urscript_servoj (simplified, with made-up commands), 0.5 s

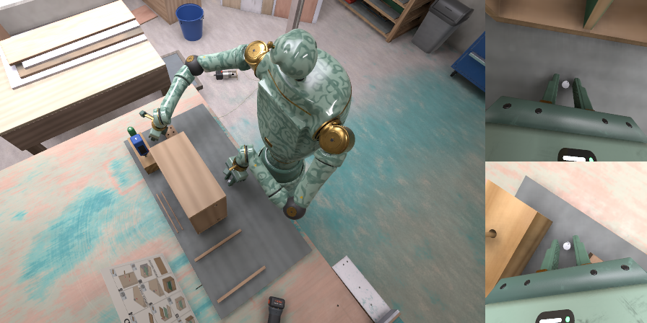R joints 67 47 -73 83 72 -92 111, 586 -373 32, 30 -30 -91, -70 -71 0, 27. L joints 49 21 -76 119 65 -124 119, 400 38 33, 42 -3 -91, -9 -100 -1, 27. Torso joints 313. Base. Camera 647 444 1183, -28 -35 -89, -83 56 4
right: servoj([1.1656, 0.8180, -1.2792, 1.4500, 1.2598, -1.6071, 1.9445])
right: rq_move(193)
left: servoj([0.8595, 0.3655, -1.3295, 2.0773, 1.1349, -2.1703, 2.0810])
left: rq_move(193)
set_torso([0.313])
set_base([0.000, 0.000, 0.0000])

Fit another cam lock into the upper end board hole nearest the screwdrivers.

right: servoj([1.1645, 0.8173, -1.2795, 1.4511, 1.2595, -1.6069, 1.9459])
right: rq_move(255)
left: servoj([0.8579, 0.3664, -1.3263, 2.0790, 1.1378, -2.1696, 2.0850])
left: rq_move(255)
